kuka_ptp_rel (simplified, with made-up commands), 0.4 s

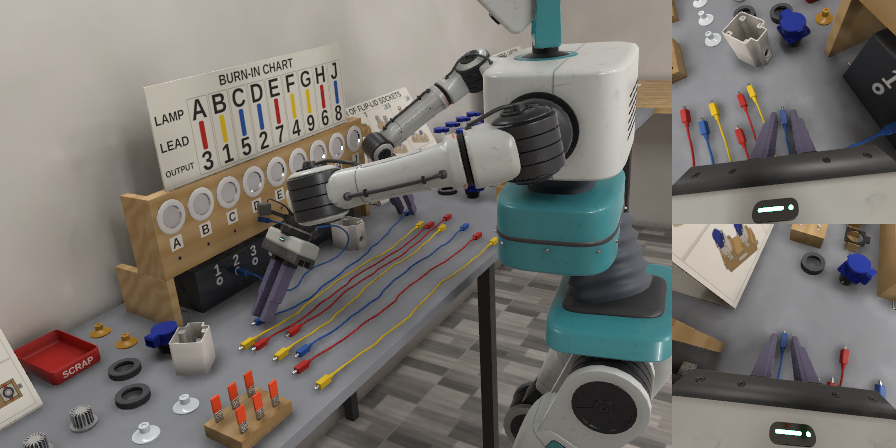R joints 93 38 -123 83 72 -85 -39, 510 -405 799, 0 -57 -82, -100 1 0, 26. L joints 79 19 -101 78 -126 94 -54, 570 217 799, 26 51 -82, 89 -46 0, 24. Torso joints 333. Base. Camera -138 1121 1393, 47 -81 -35, -88 -46 -11

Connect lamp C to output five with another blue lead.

R: GRIP(0.0)
L: GRIP(0.0)
